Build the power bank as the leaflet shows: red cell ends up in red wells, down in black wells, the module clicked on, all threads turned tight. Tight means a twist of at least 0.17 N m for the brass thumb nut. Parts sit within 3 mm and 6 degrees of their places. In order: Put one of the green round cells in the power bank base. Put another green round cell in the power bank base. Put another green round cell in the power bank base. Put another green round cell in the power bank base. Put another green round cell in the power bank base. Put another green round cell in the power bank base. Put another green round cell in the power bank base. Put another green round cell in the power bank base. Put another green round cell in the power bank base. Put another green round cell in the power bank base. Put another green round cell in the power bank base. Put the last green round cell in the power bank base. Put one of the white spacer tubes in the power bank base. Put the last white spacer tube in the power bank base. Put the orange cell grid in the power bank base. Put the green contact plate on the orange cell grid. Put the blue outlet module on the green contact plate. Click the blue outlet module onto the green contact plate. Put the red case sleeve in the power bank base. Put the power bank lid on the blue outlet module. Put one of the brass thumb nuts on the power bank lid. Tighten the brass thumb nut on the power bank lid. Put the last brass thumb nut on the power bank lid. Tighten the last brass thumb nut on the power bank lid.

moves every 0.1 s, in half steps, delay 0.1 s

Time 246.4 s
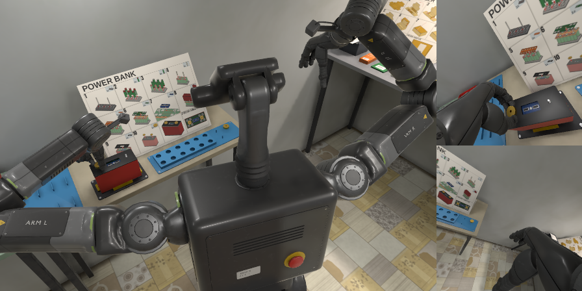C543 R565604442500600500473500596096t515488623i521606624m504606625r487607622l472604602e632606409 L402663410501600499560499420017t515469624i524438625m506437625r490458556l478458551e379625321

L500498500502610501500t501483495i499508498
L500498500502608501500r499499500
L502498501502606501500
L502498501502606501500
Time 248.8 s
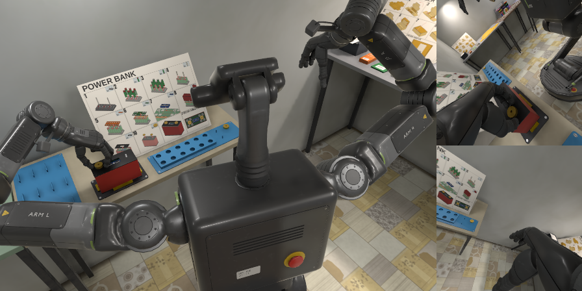C543 R565604442500600500473500596096t515488623i521606624m504606625r487607622l472604602e632606409 L402663410500600499413499450028t515475625i524432625m506432625r490459563l478461557e379623325

L501498498502386501500r500500502l500500502
L503496500501390498500r500500502l500500502
L503496500501392498500
L503498500500394500500r500501501
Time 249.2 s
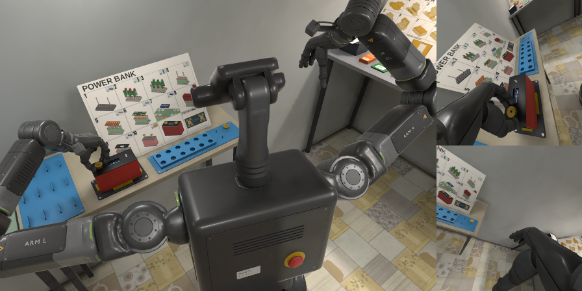C543 R565604442500600500473500596096t515488623i521606624m504606625r487607622l472604602e632606409 L402663410500600500472500404028t515475624i523432625m506432625r490459565l478461559e381631313

L500498500500394500500r500501501
L500498500500392500500
L499498502500390500500
L500498503500390500500e489446574
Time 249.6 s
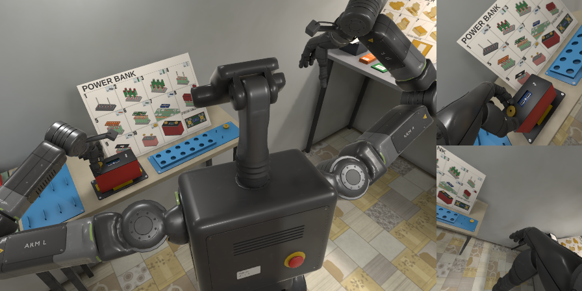C543 R565604442500600500473500596096t515488623i521606624m504606625r487607622l472604602e632606409 L402663410500600499542499409028t515475624i523432625m506432625r490460566l478461559e380628317

L500498503500384500500e494426598
L500498500499380502500
L498500499499376502500e513416625
L500498500499390502500
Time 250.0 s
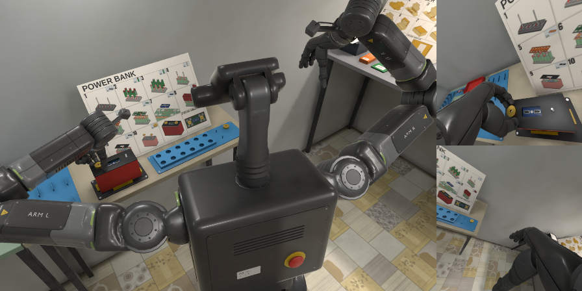C543 R565604442500600500473500596096t515488623i521606624m504606625r487607622l472604602e632606409 L402663410501600501595499467028t515475624i523432625m506432625r490460566l478461559e380614337

L500498500499432502500
hold
hold
hold
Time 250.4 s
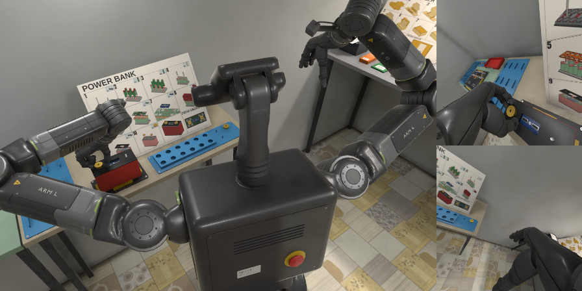C543 R565604442500600500473500596096t515488623i521606624m504606625r487607622l472604602e632606409 L402663410500600501600500497028t515475624i523432625m506432625r490460566l478461559e382609346

hold
L501500498
L498504499
L498506499
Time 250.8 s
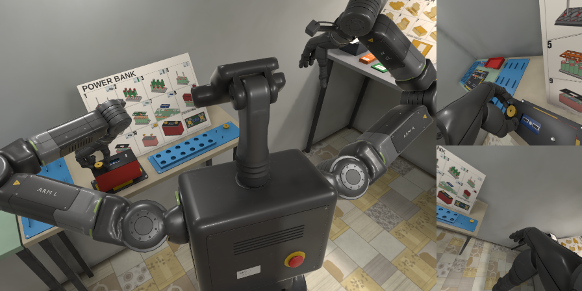C543 R565604442500600500473500596096t515488623i521606624m504606625r487607622l472604602e632606409 L402663410500600500600500497028t515475624i523432625m506432625r490460566l478461559e382610346

L500508497
L500506497
L500498500
L500498500m500499500
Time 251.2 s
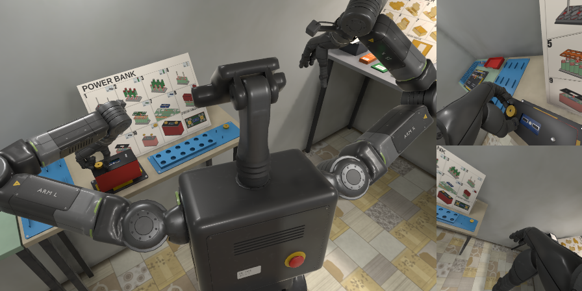C543 R566604442500600500473500596096t515488623i521606624m504606625r487607622l472604602e632606409 L402663410500600500600500497028t515475624i523432625m506432625r490460566l478461559e381610345

hold
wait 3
Lt500498500i500502500m500503500
Lt500495500i500505500m500505500
Lm500505500
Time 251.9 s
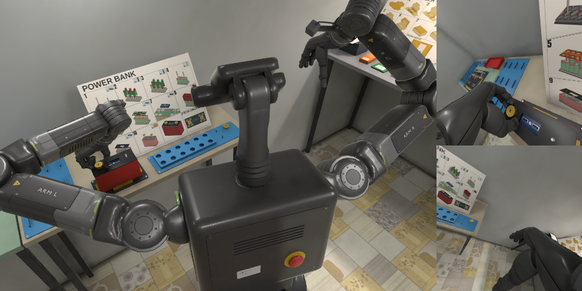C543 R565604442500600500473500596096t515488623i521606624m504606625r487607622l472604602e632606409 L402663410500600500600500497026t515474624i523433625m506433625r490460566l478461559e381610346

L500498497500506500500t500496500i500504500m500504500
L500500497500544500500t500496499i500502499m500502499
L501500498500588500500t500492498i499504499m500503499r500500498l501500499
L500500497500614500500t500490497i499506498m500505498r500500497l501500498
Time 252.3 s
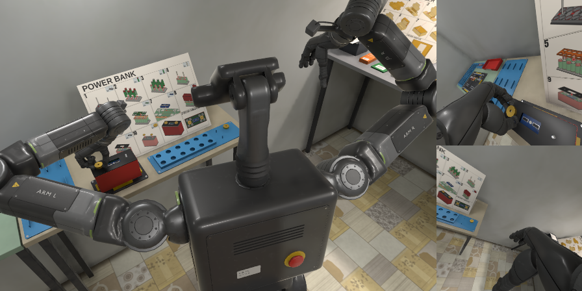C543 R565605442500600500473500596096t515488623i521606624m504606625r487607622l472604602e632606409 L402663410500600500598500478019t516470624i524436625m506436625r490460566l478461559e380614338

L500498497500620500500t500490497m500506498
L501498498500620500500t499489497i499507498r500499497l500500498
L500498500502616501500t499489497m500506498l500500498
L500498500503610500500t499488496i499508498r500499498
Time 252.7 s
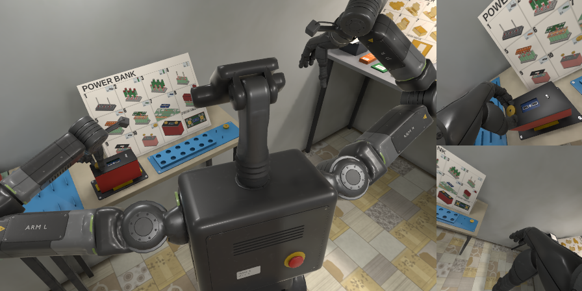C543 R565604442500600500473500596096t515488623i521606624m504606625r487607622l472604602e632606409 L402663410500600499552499415017t516469624i523436625m506437625r490460562l479460557e380628317

L500498500501608498500t500486496m500507497r500499498l500499498
L502498501501604498500t500485495i499508498
L502498501500604500500t500484495i499508498m500508497r500499498l500499498
L502498501502606501500t500483495i499509498r500499498
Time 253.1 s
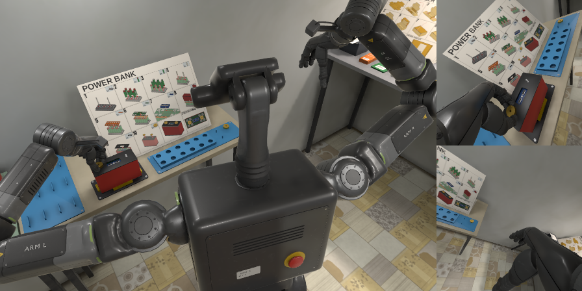C543 R565604442500600500473500596096t515488623i521606624m504606625r487607622l472604602e632606409 L402663410500600499482499402016t516469624i524437625m506438625r490458560l478459555e381631313

L503498500500612500500t500482494i499509497m500509497r500499498l500500498
Re498500499 L503498500500616500500t500481493m500509496r500499498l500499498e488454566
L503500500500620500500t500483494i498508497m500508496r499499498
L503498500500622500500t500488497i499504499m500505498r499499498l500499498
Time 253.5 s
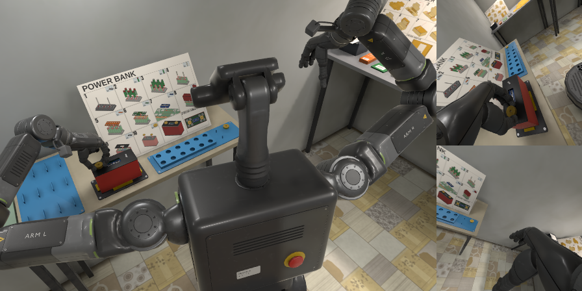C543 R565604442500600500473500596096t515488623i521606624m504606625r487607622l472604602e632606409 L402663410500600499419499441016t516469624i524438625m506438625r490457558l478459552e379623325

L503498500500622500500t500487496i498506498e503448605
L503498500501622498500t500483495i499507498m500507497r500500499
L503498500500622500500t500483495
L504498498500610500500t500489497i499505499m500505498e519472592
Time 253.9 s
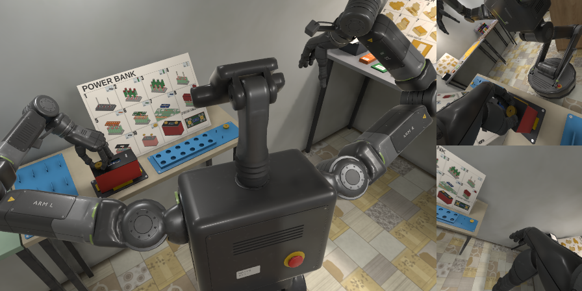C543 R565604442500600500473500596096t515488623i521606624m504606625r487607622l472604602e632606409 L402663410500600500402500520016t516469624i524438625m506438625r490457556l478458551e380615345

L504498498500572500500t500497499i499501499m500501499
L502498497500530500500t499501500i500499500m500499500
L502498497t498501500i500499500m500498500
L501498498500490503500t498502500i500498500m500497500
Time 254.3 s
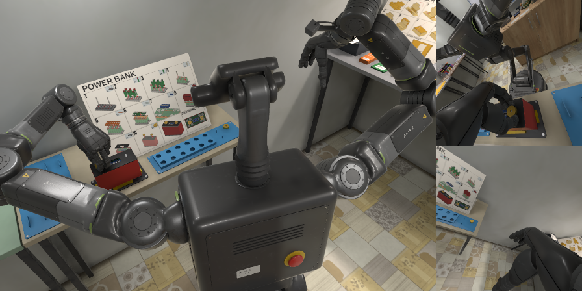C543 R565605442500600500473500596096t515488623i521606624m504606625r487607622l472604602e632606409 L402663410501600500419500558019t517471624i524437625m506437625r490457556l478458551e382612352

L501500498500450503500t499502500i500497500m500497500
L501500498500408500500t499503499i500497500m500497500
L498498496500382500500e483528402
L498498496500378500500
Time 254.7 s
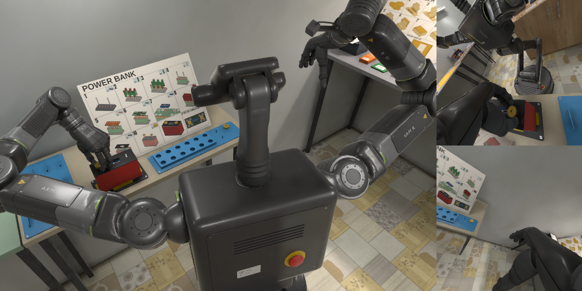C543 R565605442500600500473500596096t515488623i521606624m504606625r487607622l472604602e632606409 L403663410500600500402500522025t516474624i524434625m506434625r490457556l478458551e380616341

L500498497503376500500
L501498498503378500500i500499500m500499500r500501502l500501501
L501498498501380498500t500500501
L500500500501384498500
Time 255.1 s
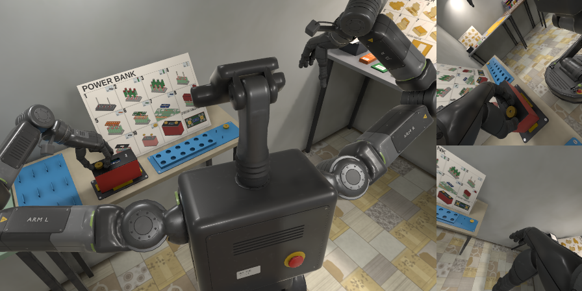C543 R565604442500600500473500596096t515488623i521606624m504606625r487607622l472604602e632606409 L402663410499600500418499442027t516475623i524433625m506433625r490458557l478459551e379626321

L500498500500388500500r500500502l501500501
L503498500500392500500r500500501l501500501
L503500500500394500500l501500501
L500500500500394500500r500500501l500500502
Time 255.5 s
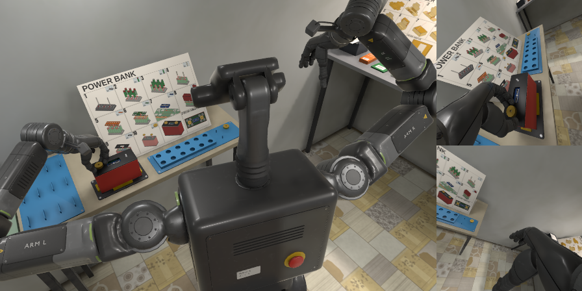C543 R565604442500600500473500596096t515488623i521606624m504606625r487607622l472604602e632606409 L402663410500600500480500402027t515475624i524432625m506432625r490458559l478459552e381631312

L500500500500392500500r500500502
L502500501500392500500
Re498500499 L502500501500388500500r500501501e487444573
L499500502500384500500l501501501
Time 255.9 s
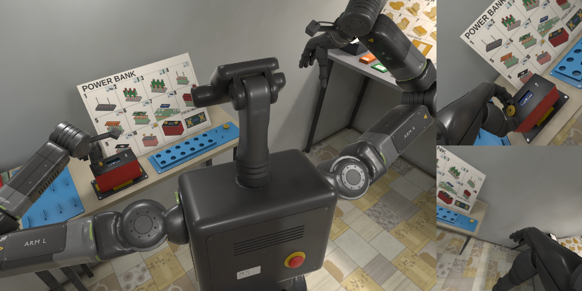C543 R565604442500600500473500596096t515488623i521606624m504606625r487607622l472604602e632606409 L402663410501600500551500414027t515475624i524432625m506432625r490458560l478459554e379626320

L497498500499380502500
L500500500499378502500r500500501
L500498500498390503500r500500502l500500502e518436616
L500498500498434503500
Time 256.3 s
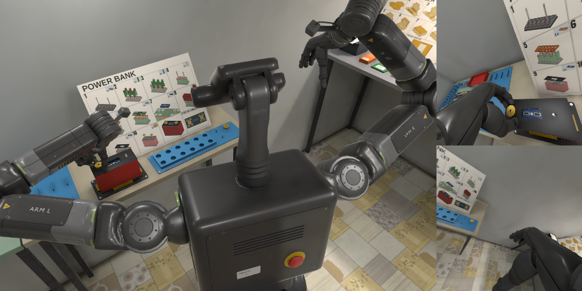C543 R565604442500600500473500596096t515488623i521606624m504606625r487607622l472604602e632606409 L402663410501600501597500477027t515475624i524432625m506432625r490459561l479460555e381612342

L500498497497474500500
Lr500500502l500500501
Lt499500500
Ll500500501
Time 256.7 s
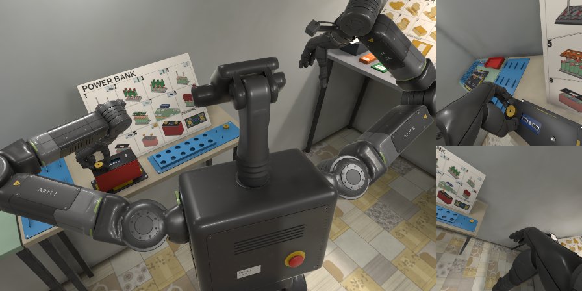C543 R565604442500600500473500596096t515488623i521606624m504606625r487607622l472604602e632606409 L402663410500600501600500497027t516475624i524432625m506432625r490459564l478460557e381610345

Lm500499500r500501501
Lt500496500i500503500m500503500r500501502l501501502
L499500502t500495500i500504500m500504500
Lt500495500i500504500
Lt500498499i499500500m500501500
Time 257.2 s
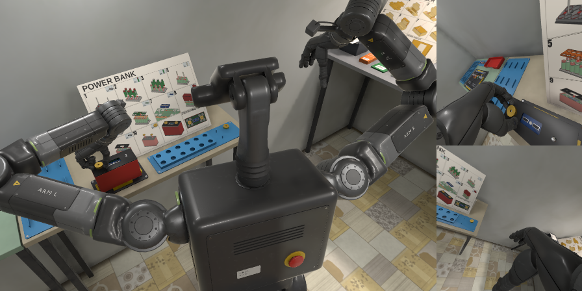C543 R565604442500600500473500596096t515488623i521606624m504606625r487607622l472604602e632606409 L402663410500600500600500497022t515472625i524435625m506435625r490460566l479461559e381610346

L500500500500514500500t502484495i499506498m500506497r500500498l500500499
L500500500500554500500t504469487i498514495m499513494r500500497l500500497
L500498500500594500500t505460480i497519492m499518491l501500497
L498498499500616500500i497518493m499518492r500500497
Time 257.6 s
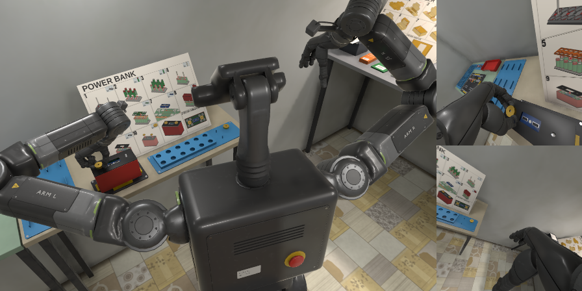C543 R566605442500600500473500596096t515488623i521606624m504606625r487607622l472604602e632606409 L402664410500600500597499474015t516468623i524438624m506437624r490460564l479461557e380615337

L498498499502620501500t504465483r500500497l501499498
L498498499503618500500t503469486i499515495m499515493l501499498
L498498499503612500500t501474489i499512496m499512495r500500497l500500498
L499498502501610498500t500481493i499508498m500508497l500500498
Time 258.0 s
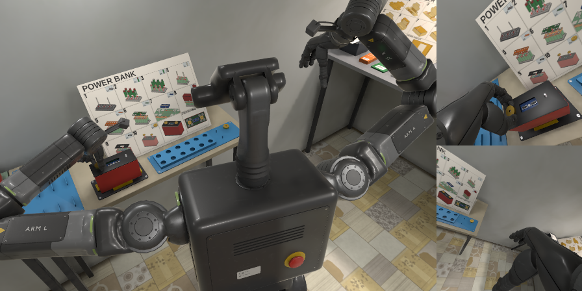C543 R565604442500600500473500596096t515488623i521606624m504606625r487607622l472604602e632606409 L402664410500600499549499413015t516467623i524438624m506437624r490460561l479460555e380628317

L499498502500608500500t499488497i499504499m500505499r500499497l500500498
L500498503501606498500m500505498l500499498
L500498503501606498500t499487496r500499498l500499498
L500498503501608498500t499488496m500505498r500499498
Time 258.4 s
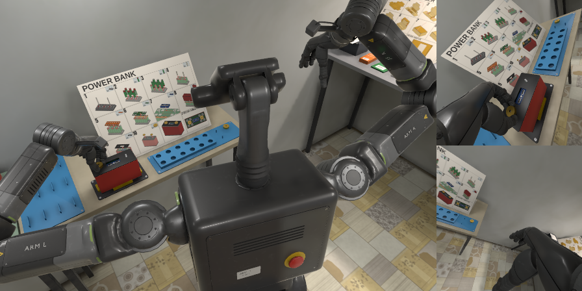C543 R565604442500600500473500596096t515488623i521606624m504606625r487607622l472604602e632606409 L402663410499600499478499402017t516469624i524438625m506437625r490459558l479460552e381631313

L500498503501612498500t499485495i499506498m500506498l500499499
Re500502500 L502498504501616498500t499480493i499508497m500509497r499499499e489450572
L502498504500620497500t500477491i498510497m500510496r499499499
L502498504498620499500t499476491m500510496
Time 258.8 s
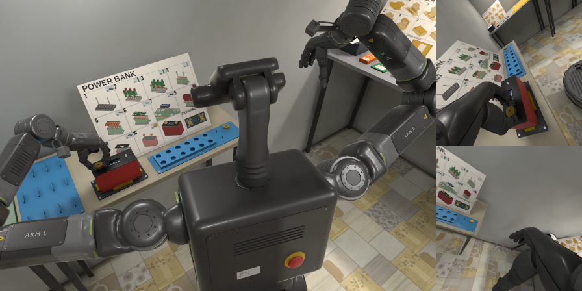C543 R565604441500600500473500596096t515488623i521606624m504606625r487607622l472604602e632606409 L402663410499600500417499445016t516469624i524438624m506437625r490458556l478459551e379622326

L503498502498622499500t499475491i498511497m500511496r500499499e505446609
L503498502500622500500t499478492i499510497m500510496
L503498502500624500500t499479492i499509497
L506498502498606499500t499487496i499505498m499506498e519474587
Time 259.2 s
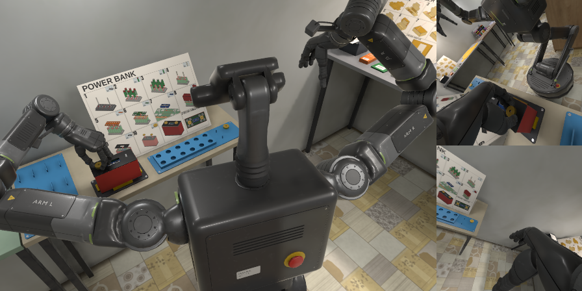C543 R565604442500600500473500596096t515488623i521606624m504606625r487607622l472604602e632606409 L402663410499600501403499524016t516468624i524438625m507437625r490457556l478459551e381614346

L506498502497562500500t500498500i499501500m500501500
Lt500501500i499499500m500499500
Lt499501500i500499500m500498500
L503498500498484499500t499501500i500498500m500498500
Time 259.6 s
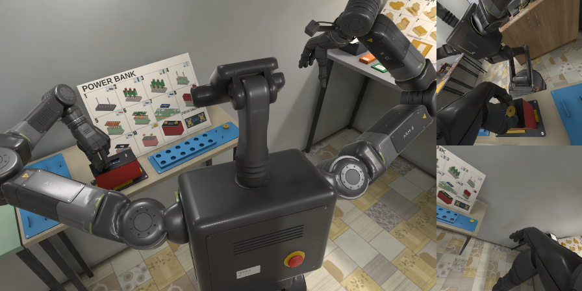C543 R565604442500600500473500596096t515488623i521606624m504606625r487607622l472604602e632606409 L402663410500600501419499558019t517471624i523437625m507436625r490457556l478459551e382612352

L503498500498440499500t498502500i500498500m500497500
L501500498500402500500t498503500i500497500e483522422
L500500497500382500500t499502499
L501500496500378500500t500502499m500499500
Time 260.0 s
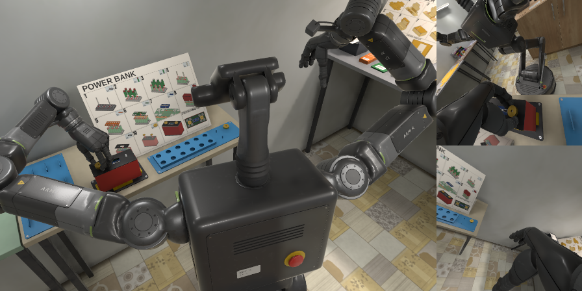C543 R565605442500600500473500596096t515488623i521606624m504606625r487607622l472604602e632606409 L402663411499600500402499518024t515473624i523434625m506433625r490457556l478459551e380616340

L500498497501376498500
L501498498501380498500
L500498500501382498500t501499500i500499500
L503498500500386500500
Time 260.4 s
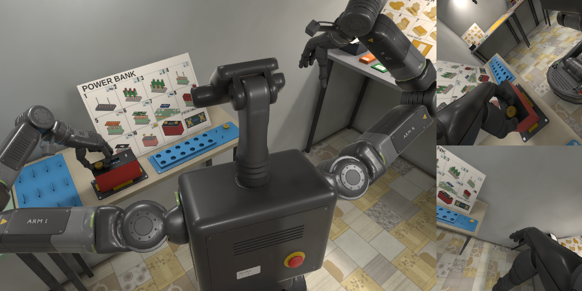C543 R565604442500600500473500596096t515488623i521606624m504606625r487607622l472604602e632606409 L402663410500600500421499439026t515474623i523434625m506433625r490457556l478459551e379626320

L503498500500388500500
L503498500501394498500
L500500500501394498500t500501501r500502502l500501501
L500498500500394500500t499501501r500501504l500501503
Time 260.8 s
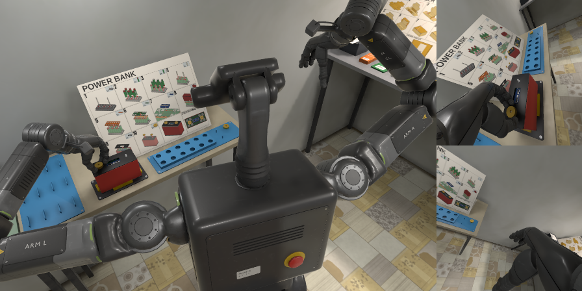C543 R565604442500600500473500596096t515488623i521606624m504606625r487607622l472604602e632606409 L402663410500600500484500401026t516473624i523433625m506433625r490457556l478459551e381632312

L500498500500392500500i500499500m500499500
L500500503500392500500r500500502
Re500502500 L500500503500388500500r500500502l500500502e488436579
L500500500499382502500
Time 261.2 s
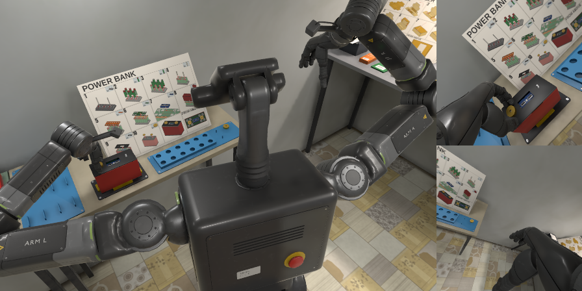C543 R565604442500600500473500596096t515488623i521606624m504606625r487607622l472604602e632606409 L402663410501600500554500416027t514474624i523432625m506432625r490459560l478460554e379625321

L498498499499380502500r500500502
L500500500497380500500r500500502l501500502e517418628
L500500500497398500500r500500502
L500498500498442503500r500500502
